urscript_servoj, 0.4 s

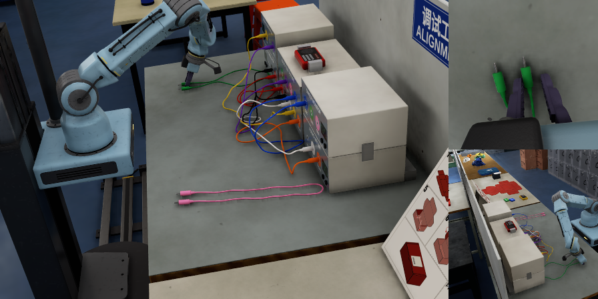R joints -11 60 48 96 -44 66 -129, 395 364 15, -41 3 -91, 6 100 0, 24. Torso joints 486. Base. Camera 380 -1637 889, 5 86 -51, 99 -13 -11
servoj([-0.1986, 1.0472, 0.8350, 1.6774, -0.7680, 1.1466, -2.2562])
rq_move(169)
set_torso([0.486])
set_base([0.000, 0.000, 0.0000])

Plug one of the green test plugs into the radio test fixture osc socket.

servoj([-0.1968, 1.0463, 0.8350, 1.6799, -0.7681, 1.1454, -2.2561])
rq_move(254)
